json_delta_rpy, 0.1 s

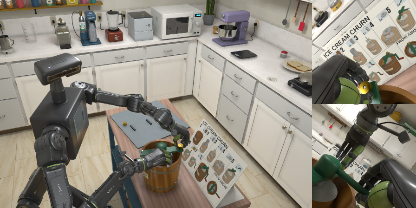R 524 -116 1039, 59 38 -71, 60 38 71, 8, tips 16 34 124, 21 60 125, 4 54 125, -12 52 122, -28 54 110. L 601 -3 1033, -1 0 -100, -92 -39 0, 22, tips 15 -28 125, 21 -65 125, 4 -65 126, -13 -65 122, -27 -68 110. Base. Camera 489 -1047 1946, -1 84 -54, 100 3 1

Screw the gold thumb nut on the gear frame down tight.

{"right": {"grip": 0.13, "thumb": {"thumb_x": -0.8, "thumb_y": -2.8, "thumb_z": 0.1}, "index": {"index_x": 0.2, "index_y": 2.1, "index_z": -0.1}, "middle": {"middle_x": -0.1, "middle_y": 1.9, "middle_z": -0.1}, "ring": {"ring_x": 0.0, "ring_y": 2.0, "ring_z": 0.0}, "little": {"little_x": 0.0, "little_y": 2.0, "little_z": 0.0}}, "left": {"position": {"x": 0.4, "y": 0.7, "z": -0.5}, "grip": 0.06, "thumb": {"thumb_x": 1.5, "thumb_y": -7.3, "thumb_z": -3.7}, "index": {"index_x": 0.0, "index_y": -2.2, "index_z": -1.7}, "middle": {"middle_x": 0.0, "middle_y": -3.0, "middle_z": -1.6}}}
